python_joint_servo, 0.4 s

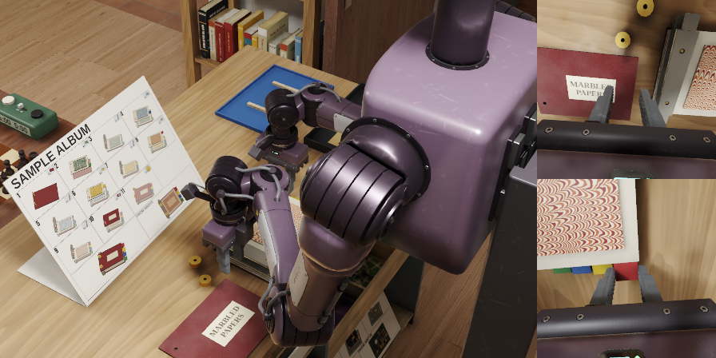R joints 12 4 10 75 -51 -87 -50, 489 -257 55, -1 0 -100, 100 0 -1, 31. L joints 12 -1 -47 84 67 -99 159, 419 26 97, -1 0 -100, 0 -100 0, 35. Torso joints 927. Base. Camera -228 842 1204, 43 -62 -65, -83 -56 0
right.servo_j([0.208, 0.077, 0.171, 1.318, -0.886, -1.524, -0.872])
right.gripper.move(0.031)
left.servo_j([0.218, -0.015, -0.812, 1.471, 1.167, -1.732, 2.783])
left.gripper.move(0.035)
torso.move(0.927)
base.move(0.000, 0.000, 0.000)

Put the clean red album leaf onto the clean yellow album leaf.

right.servo_j([0.210, 0.084, 0.166, 1.304, -0.882, -1.510, -0.874])
right.gripper.move(0.000)
